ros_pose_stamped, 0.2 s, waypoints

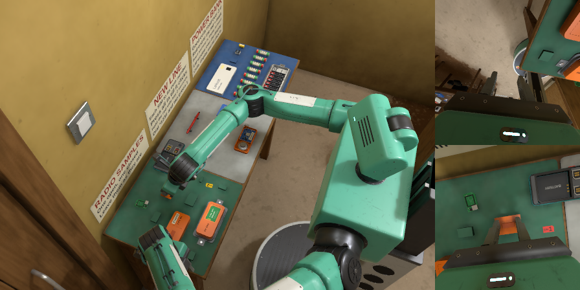R 645 95 26, 38 0 -93, 1 -100 0, 35. L 440 368 80, -38 4 -92, 0 -100 -4, 46. Base. Camera 232 625 1240, 22 -52 -82, -92 -39 0
right_pose: {position: {x: 0.6453, y: 0.0947, z: 0.0256}, orientation: {x: -0.981, y: -0.006, z: -0.193, w: 0.001}}
right_gripper: {position: 0.0351}
left_pose: {position: {x: 0.4395, y: 0.3676, z: 0.0805}, orientation: {x: -0.981, y: -0.005, z: 0.193, w: 0.021}}
left_gripper: {position: 0.0461}
base: {forward: 0.0000, left: 0.0000, turn_left: 0.000}

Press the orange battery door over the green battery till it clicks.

right_pose: {position: {x: 0.6458, y: 0.0952, z: 0.0226}, orientation: {x: -0.981, y: -0.009, z: -0.195, w: 0.005}}
left_pose: {position: {x: 0.4393, y: 0.3666, z: 0.0810}, orientation: {x: -0.981, y: -0.004, z: 0.195, w: 0.019}}
base: {forward: 0.0000, left: -0.0001, turn_left: 0.000}
